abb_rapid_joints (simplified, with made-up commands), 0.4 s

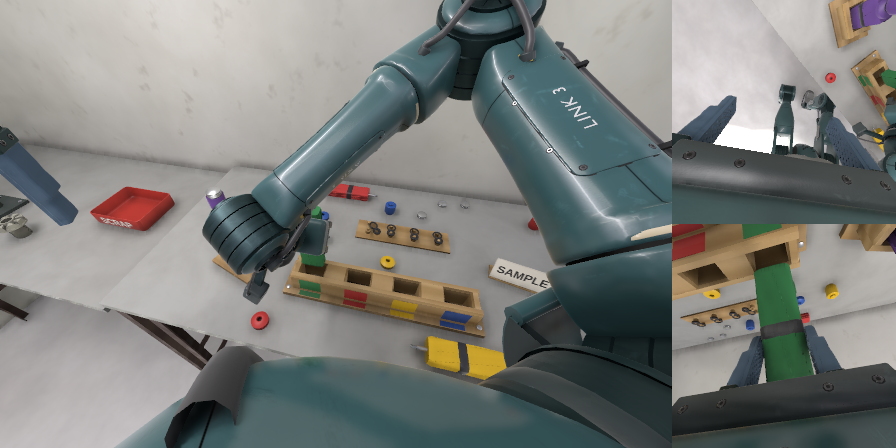R joints 113 12 -112 124 -108 100 144, 407 -91 183, 59 -41 -70, 57 82 0, 49. L joints 141 50 -110 112 126 -98 58, 359 212 349, 0 0 -100, 0 -100 0, 110. Torso joints 351. Base. Head -21 45. Camera 105 -29 502, 66 -25 -71, -36 -93 0
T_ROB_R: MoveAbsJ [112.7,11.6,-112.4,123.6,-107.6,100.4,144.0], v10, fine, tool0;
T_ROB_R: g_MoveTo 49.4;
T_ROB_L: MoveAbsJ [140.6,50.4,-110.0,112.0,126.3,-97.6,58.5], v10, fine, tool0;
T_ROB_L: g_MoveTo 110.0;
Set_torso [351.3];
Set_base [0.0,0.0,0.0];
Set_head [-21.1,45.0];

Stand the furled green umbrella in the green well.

T_ROB_R: MoveAbsJ [112.3,11.2,-112.7,123.7,-107.9,100.5,144.5], v10, fine, tool0;
T_ROB_R: g_MoveTo 39.7;
Set_base [0.0,0.1,0.0];
